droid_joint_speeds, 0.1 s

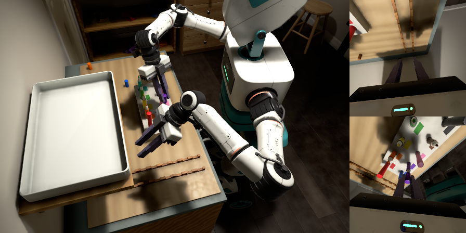R joints 108 10 -87 76 -57 91 117, 411 56 167, -23 25 -94, -74 -68 0, 18. L joints 135 70 -111 127 -105 82 -111, 496 329 202, 66 15 -73, -22 98 0, 39. Torso joints 234. Base. Camera 403 792 929, -3 -64 -77, -100 4 0

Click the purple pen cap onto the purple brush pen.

[-0.09, 0.03, -0.06, 0.10, -0.07, -0.11, 0.01, 1.00, 0.00, 0.00, 0.00, 0.00, 0.00, 0.00, 0.00, 0.69, 0.000, 0.000, 0.000, 0.00]
